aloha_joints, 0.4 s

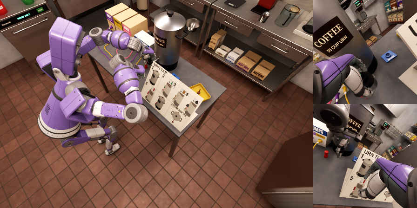R joints 143 58 -81 133 80 -100 84, 436 -181 1076, 0 0 -100, 97 -22 0, 20, tips 15 22 124, 15 71 125, 7 44 74, -10 40 66. L joints 127 13 -85 81 61 -81 66, 623 -39 998, 0 0 -100, -100 4 0, 51, tips 15 -13 125, 24 -80 125, 6 -80 125, -10 -40 65. Torso joints 361. Base. Camera 123 -765 1872, 31 39 -87, 79 -61 0
[2.218, 0.227, -1.490, 1.408, 1.067, -1.420, 1.159, 0.54, 0.015, -0.013, 0.125, 0.024, -0.080, 0.125, 0.006, -0.080, 0.125, -0.010, -0.040, 0.065, 2.501, 1.011, -1.409, 2.323, 1.403, -1.753, 1.474, 0.21, 0.015, 0.022, 0.124, 0.015, 0.071, 0.125, 0.007, 0.044, 0.074, -0.010, 0.040, 0.066, 0.361, 0.000, 0.000, 0.000]

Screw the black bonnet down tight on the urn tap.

[2.254, -0.109, -1.538, 0.955, 1.048, -1.858, 1.810, 0.46, 0.015, -0.018, 0.125, 0.024, -0.075, 0.125, 0.006, -0.076, 0.125, -0.010, -0.040, 0.065, 2.505, 1.010, -1.406, 2.322, 1.406, -1.755, 1.474, 0.21, 0.015, 0.022, 0.124, 0.015, 0.071, 0.125, 0.007, 0.044, 0.074, -0.010, 0.040, 0.065, 0.359, 0.000, 0.000, 0.000]
